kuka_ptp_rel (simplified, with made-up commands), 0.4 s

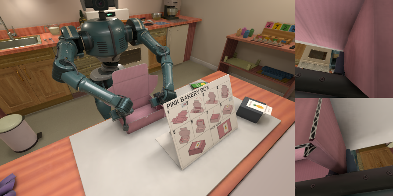R joints 86 18 -116 62 -56 91 38, 439 -136 849, -58 3 -81, -4 -100 -1, 12. L joints 77 4 -107 38 -60 108 32, 441 92 847, -71 3 -70, -4 -100 0, 2. Torso joints 401. Base. Camera 1007 -309 1426, -67 42 -61, 55 84 -1

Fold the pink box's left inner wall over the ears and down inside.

R: PTP_REL {A1 -0.93, A2 -0.50, A3 -0.14, A4 -1.13, A5 -0.24, A6 -0.35, A7 -0.59}
R: GRIP(9.3)
L: PTP_REL {A1 -0.03, A2 -0.16, A3 -0.01, A4 -0.35, A5 -0.01, A6 0.14, A7 -0.17}
L: GRIP(3.5)
